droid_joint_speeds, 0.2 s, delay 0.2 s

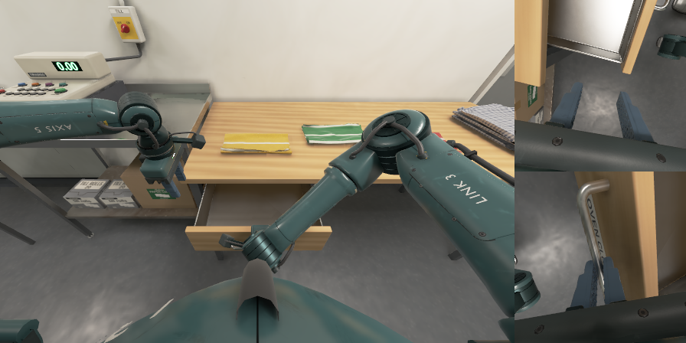R joints 91 3 -129 117 -133 70 40, 346 -8 751, 43 0 -90, 90 0 43, 10. L joints 106 51 -107 114 -87 80 -29, 435 211 930, 9 1 -100, -100 0 -9, 45. Torso joints 348. Base. Head 0 43. Camera 113 0 1281, 73 0 -68, 0 -100 0

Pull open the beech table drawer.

[-0.03, -0.03, 0.00, 0.11, 0.15, -0.08, 0.02, 1.00, -0.03, 0.00, -0.02, 0.00, -0.03, -0.03, 0.01, 0.59, 0.015, 0.000, 0.000, 0.00, 0.00, 0.00]
